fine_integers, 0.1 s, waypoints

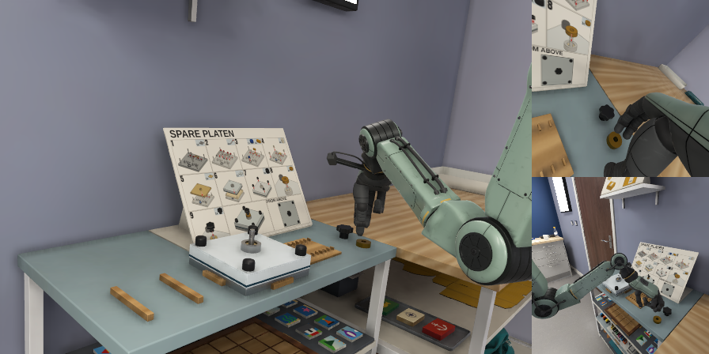R 547 -216 70, 1 -3 -100, 55 -83 3, 51, tips 19 21 148, 31 91 150, 8 91 149, -13 49 79. Base. Camera -92 691 377, 73 -66 -19, -65 -75 9
54729,-21622,7038,29774,9021,10,5072,1908,2114,14828,3065,9061,14969,795,9131,14948,-1335,4856,7928,0,0,0

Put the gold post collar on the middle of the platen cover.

56298,-25953,5484,30012,8142,130,4973,1918,2167,14816,3060,9043,14968,806,9226,14949,-1337,4854,7938,3,0,-12
